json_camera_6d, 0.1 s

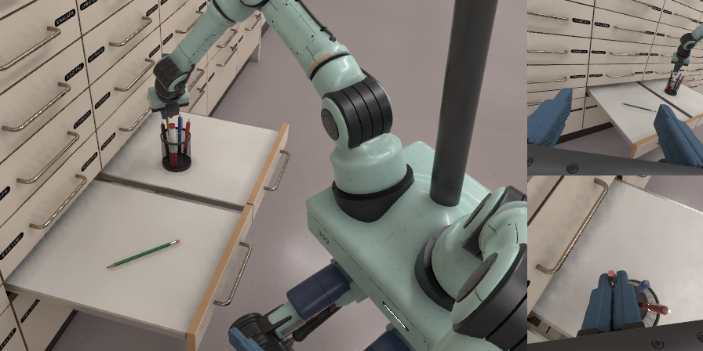R -259 -169 1416, -22 29 93, 93 -23 29, 6. L -76 244 696, -66 -44 61, 75 -36 56, 94. Camera 1306, 7 -79 -61
{"right": {"position": [-0.259, -0.169, 1.416], "rotation": [-0.295, -0.930, 0.219, 0.930, -0.227, 0.289], "gripper": 0.006}, "left": {"position": [-0.076, 0.244, 0.696], "rotation": [0.024, -0.824, -0.566, 0.748, -0.361, 0.557], "gripper": 0.094}}

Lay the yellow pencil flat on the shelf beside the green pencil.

{"right": {"position": [-0.259, -0.192, 1.401], "rotation": [-0.294, -0.930, 0.219, 0.930, -0.226, 0.289], "gripper": 0.004}, "left": {"position": [-0.076, 0.244, 0.696], "rotation": [0.024, -0.824, -0.566, 0.748, -0.362, 0.557], "gripper": 0.094}}
